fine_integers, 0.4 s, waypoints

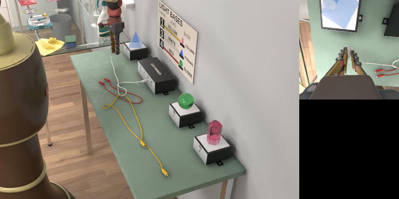R 479 573 71, 0 -1 -100, 43 -90 1, 11. Base. Camera 505 -1249 1026, 7 81 -58, 100 -8 1
47940,57303,7108,30575,6942,37,1093,0,0,0

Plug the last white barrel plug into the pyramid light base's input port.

48583,61840,4825,31074,5031,-20,23,-1,-4,2
